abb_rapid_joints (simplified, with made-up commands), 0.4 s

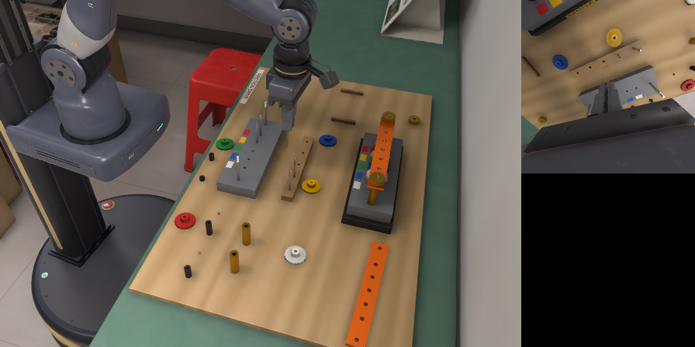R joints -8 33 81 0 66 8, 525 61 934, 0 -1 -100, 0 -100 1, 4. Torso joints 447. Base. Camera 773 -647 1521, -29 66 -70, 92 40 0
MoveAbsJ [-7.6,33.1,81.1,-0.4,65.8,7.8], v10, fine, tool0;
g_MoveTo 3.7;
Set_torso [446.6];
Set_base [0.0,0.0,0.0];

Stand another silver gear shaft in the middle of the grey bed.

MoveAbsJ [-7.9,24.1,96.2,-0.4,59.8,8.2], v200, fine, tool0;
g_MoveTo 0.0;
